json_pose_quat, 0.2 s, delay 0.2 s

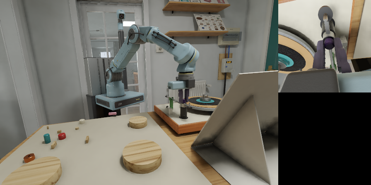R 688 -21 135, 0 0 -100, -46 -89 0, 17. Base. Camera 968 -548 287, -73 65 -19, 67 74 -5
{"arm": {"position": [0.688, -0.021, 0.135], "rotation": [0.001, 0.972, -0.237, 0.002], "gripper": 0.017}, "base": [0.000, 0.000, 0.000]}

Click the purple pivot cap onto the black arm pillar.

{"arm": {"position": [0.688, -0.021, 0.128], "rotation": [0.001, 0.972, -0.237, 0.000], "gripper": 0.000}}
